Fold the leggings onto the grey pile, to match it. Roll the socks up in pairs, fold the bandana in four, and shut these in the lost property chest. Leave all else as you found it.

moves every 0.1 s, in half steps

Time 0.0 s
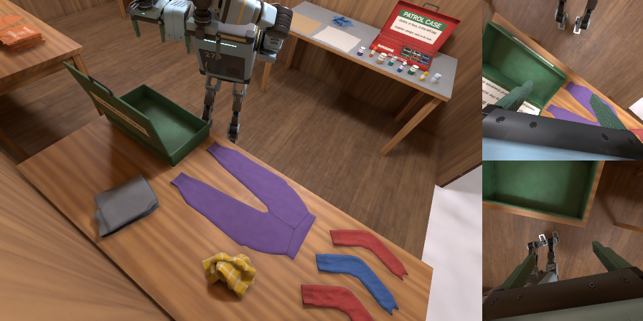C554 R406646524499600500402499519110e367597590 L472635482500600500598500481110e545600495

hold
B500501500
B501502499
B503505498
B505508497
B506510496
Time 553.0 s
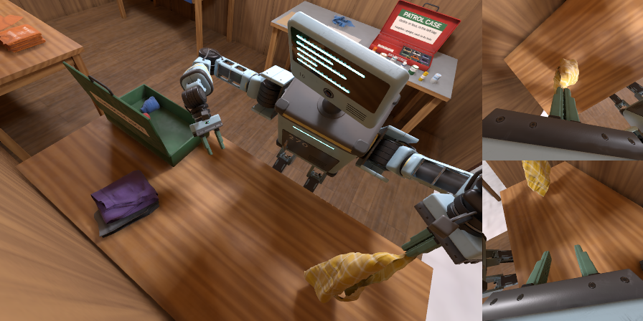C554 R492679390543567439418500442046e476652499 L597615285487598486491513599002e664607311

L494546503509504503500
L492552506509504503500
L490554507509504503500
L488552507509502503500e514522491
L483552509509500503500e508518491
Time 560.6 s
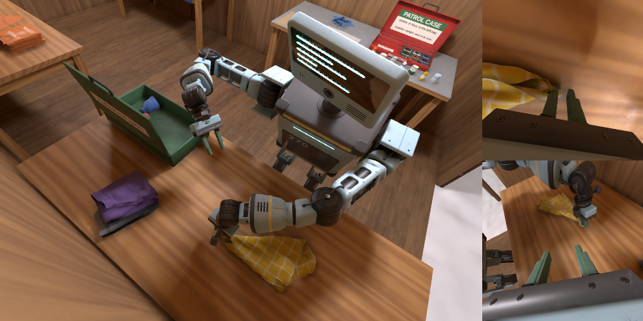C554 R492679390543567439418500442046e476652499 L500734331487599506421486560017e582660328

L500500500500500500509
hold
hold
L500492500
L501482499500500500504
L503468497
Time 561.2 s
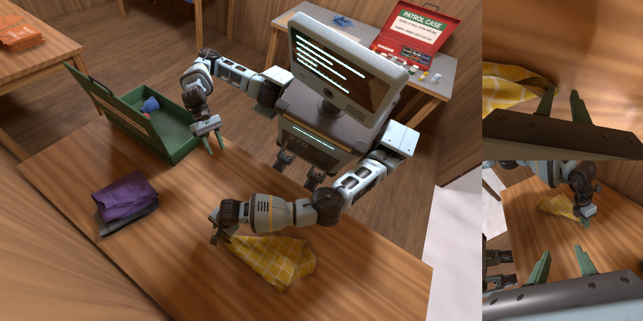C554 R492679390543567439418500442046e476652499 L500732331487599506421486560030e582659328

L503458497
L503448497e505462491
L503446497
L501464499
L501490501501500499503
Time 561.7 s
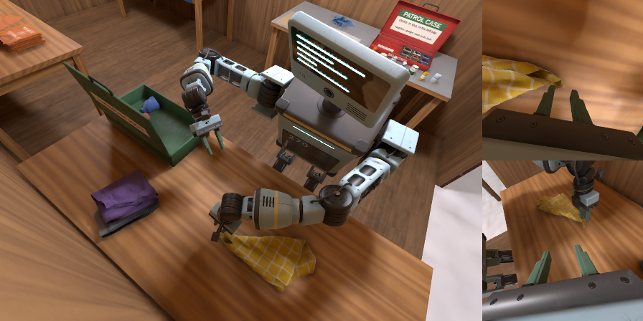C554 R492679390543567439418500442046e476652499 L501720330487599505421486560030e584651325

hold
L500500500
hold
hold
R497502494506500503497 L511486491499490499500
R497506489509498505496 L522472482500482497500
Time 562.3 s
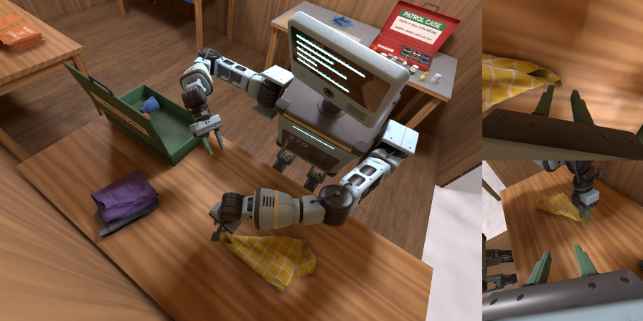C554 R492679389543568440418500442043e475651498 L502719330487599505420487558033e584650325

R498506485507496507500 L529466478501478496500
R498508482507496507500 L529470481501478496500
R498508482509498505500 L529474481501478496500
R498510482509498505497 L529482478501478496500
R498510479507496507500 L532488478501474496500
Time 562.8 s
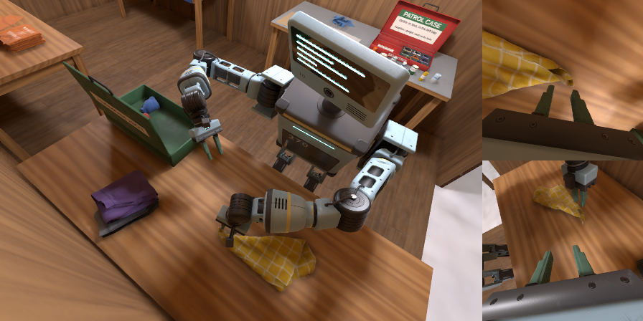C554 R491681385540574447420500440039e470650490 L509711324490599504409489540033e591643318

R498512476509494508500 L532492478501468496500
R501512473509494508500e479484455 L532494478501466496500
R500514470510494510497 L532496478501466496500
R500514467510494510500 L533496476500466497500
R503518467509494508500 L536500476500466494500
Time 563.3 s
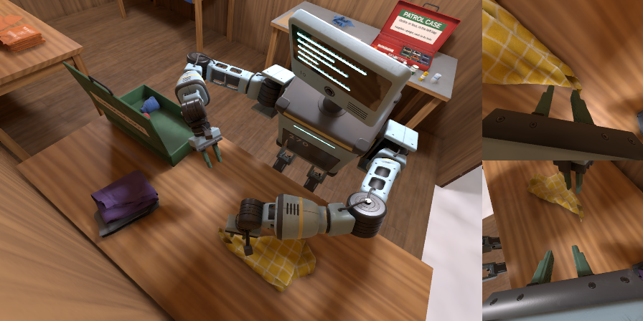C554 R491684377537582456423500436036e465647478 L518710318492600502401492510033e598639313

R503516465509496508500 L535496475500466494500
R504518463510496510500e485484442 L536496476500466497503
R504518460510494510500 L536496476500466497500
R506518462509494508496 L535496475501468496500
R506520462509494508500 L535500475501468496500
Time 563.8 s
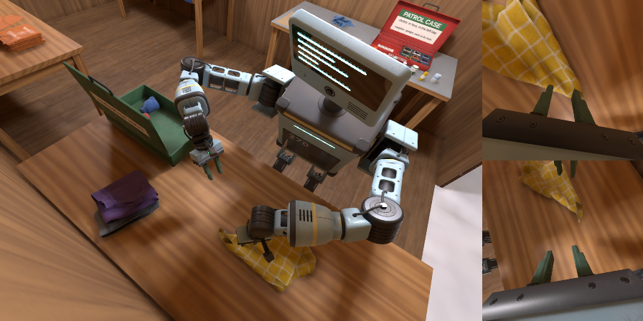C554 R492689367532588465427499432034e462644462 L528709312496600501402496479036e605636309

R506520462509494508497 L533498476498466496500
R506520462510494510500e497488439 L535498478498466496500
R507520463510494510500e501486441 L535498478501466496500e524488486
R506520464509494508500e502492442 L533500479501466496500
R506518464509496508500e505492442 L529494478500466497500
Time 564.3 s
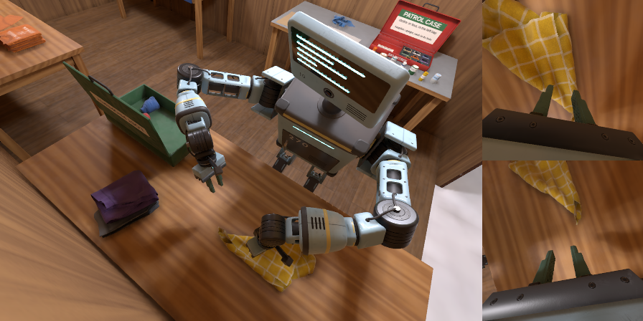C554 R494694357527593474431500428031e462641446 L537708306499600500414499450036e611633306

R506524467509496511497e507494443 L532504481500468497500
R507520466509494511500 L529500481500468500500
R510524469507494510500 L529502481500468500500
R507524469507496510500 L528502479500468500500
R507524469507496510500 L526504481500468500500
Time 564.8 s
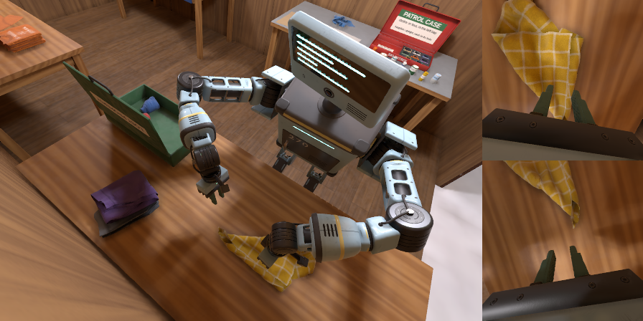C554 R496701348519597483434500425028e464640431 L545709300500600500433500426036e618631304

R509524467509494511500 L526504484500468500500
R510526469509494511500 L528504482500470500500
R510528469509494511500 L528504482500470500500
R509528470506494511500 L526506484500468500500
R509528470506496511500 L525506482500468500500
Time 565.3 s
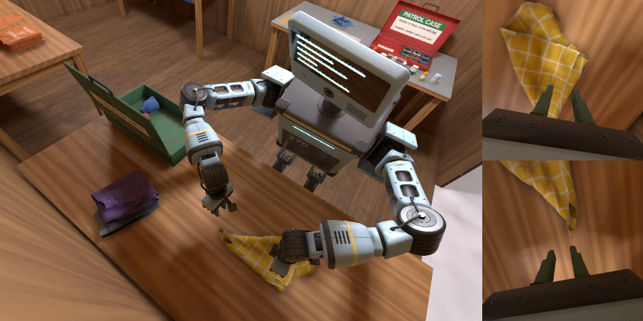C554 R499708340510599492439500421028e469641416 L552710296500600500457500410036e624630302

R512528470509496511500e527502448 L525506482500468500500
R512530470509494511497e529500448 L525508485500468500500
R512528470507494510500 L525508485500468500500
R510528471507496510500 L522508485500470500500
R508518483 L514506491500482500500
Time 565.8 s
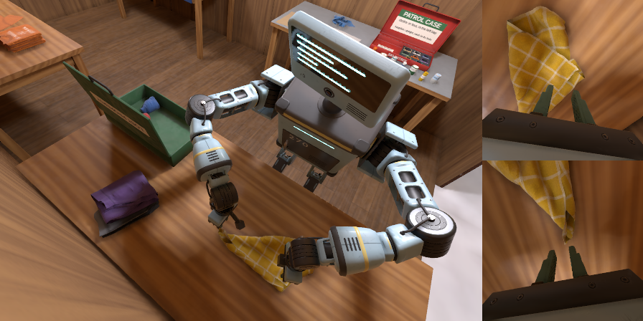C554 R502715332501600500442500418025e477643403 L558712292500600500485500401036e630630300

hold
hold
hold
R497516500500498500507 L511522497501506499497
R493532502500498500514 L521544492501510499494
